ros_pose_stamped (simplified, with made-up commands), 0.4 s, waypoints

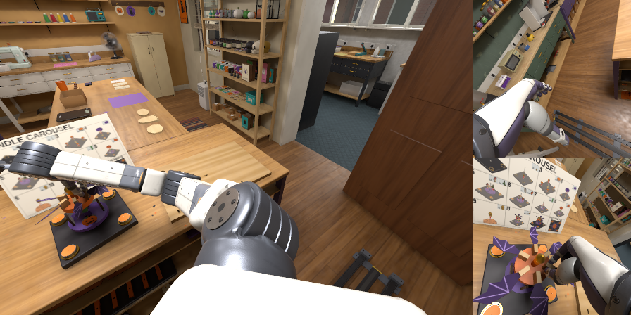R 626 -417 176, 9 6 -99, 35 -93 -3, 0, tips 16 36 125, 16 56 126, 6 45 62, -10 43 56, -22 41 51. L 555 313 301, 0 0 -100, -100 0 0, 96, tips 15 12 123, 21 -106 124, 4 -106 125, -13 -107 122, -28 -104 102. Base. Head -81 37. Camera 64 -85 631, 13 -78 -61, -99 -16 0
right_pose: {position: {x: 0.6260, y: -0.4171, z: 0.1763}, orientation: {x: -0.982, y: -0.179, z: -0.052, w: 0.022}}
right_gripper: {position: 0.0000}
right_thumb: {thumb_x: 0.0164, thumb_y: 0.0362, thumb_z: 0.1246}
right_index: {index_x: 0.0159, index_y: 0.0559, index_z: 0.1261}
right_middle: {middle_x: 0.0063, middle_y: 0.0449, middle_z: 0.0623}
right_ring: {ring_x: -0.0099, ring_y: 0.0430, ring_z: 0.0558}
right_little: {little_x: -0.0216, little_y: 0.0414, little_z: 0.0509}
left_pose: {position: {x: 0.5545, y: 0.3130, z: 0.3013}, orientation: {x: -0.707, y: 0.707, z: 0.000, w: 0.000}}
left_gripper: {position: 0.0960}
left_thumb: {thumb_x: 0.0151, thumb_y: 0.0120, thumb_z: 0.1231}
left_index: {index_x: 0.0211, index_y: -0.1056, index_z: 0.1242}
left_middle: {middle_x: 0.0040, middle_y: -0.1062, middle_z: 0.1253}
left_ring: {ring_x: -0.0126, ring_y: -0.1069, ring_z: 0.1215}
left_little: {little_x: -0.0282, little_y: -0.1044, little_z: 0.1022}
base: {forward: 0.0000, left: 0.0000, turn_left: 0.000}
head: {pan: -1.408, tilt: 0.651}

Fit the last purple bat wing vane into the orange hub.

right_pose: {position: {x: 0.6256, y: -0.4170, z: 0.1700}, orientation: {x: -0.978, y: -0.197, z: -0.061, w: 0.019}}
right_gripper: {position: 0.0001}
right_thumb: {thumb_x: 0.0180, thumb_y: 0.0489, thumb_z: 0.1203}
right_index: {index_x: 0.0181, index_y: 0.0410, index_z: 0.1207}
right_middle: {middle_x: 0.0063, middle_y: 0.0451, middle_z: 0.0631}
right_ring: {ring_x: -0.0101, ring_y: 0.0432, ring_z: 0.0556}
right_little: {little_x: -0.0213, little_y: 0.0414, little_z: 0.0509}
left_pose: {position: {x: 0.5547, y: 0.3127, z: 0.3012}, orientation: {x: -0.707, y: 0.707, z: 0.000, w: 0.000}}
base: {forward: -0.0001, left: -0.0001, turn_left: 0.000}
head: {pan: -1.406, tilt: 0.652}
